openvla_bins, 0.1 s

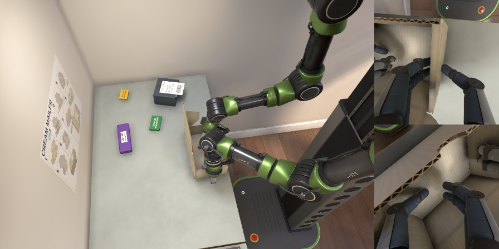R 73 93 1309, -27 83 50, -24 44 -86, 27, tips 0 -24 146, 12 20 147, -12 20 146. L 97 199 1229, -3 33 94, 16 93 -33, 13, tips 0 16 143, 12 -15 146, -12 -15 146. Base. Camera 1180, -1 -54 -84

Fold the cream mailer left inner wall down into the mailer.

128 128 128 128 128 128 93 128 128 128 128 128 128 128 128 128 128 128 127 131 127 128 1 128 128 128 128 128 128 128 128 128 128 128 128
